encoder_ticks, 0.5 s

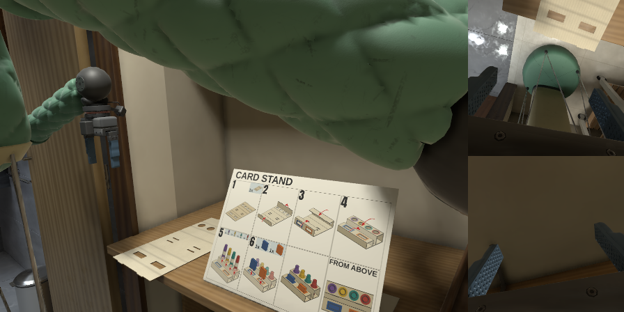R joints 24 62 -26 118 11 -33 -130, 835 -411 496, 98 17 -13, -18 98 -8, 110. L joints 35 46 -57 145 59 -111 82, 423 144 307, -1 0 -100, 0 -100 0, 110. Torso joints 925. Base. Camera -34 -711 464, 75 63 -18, 63 -77 -6
2316,2751,1755,3386,2172,1668,568,110,2442,2572,1398,3693,2714,786,2976,110,925,0,0,2048

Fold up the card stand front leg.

2402,2787,1640,3456,2494,1329,555,110,2441,2573,1398,3693,2714,787,2975,110,926,0,0,2048
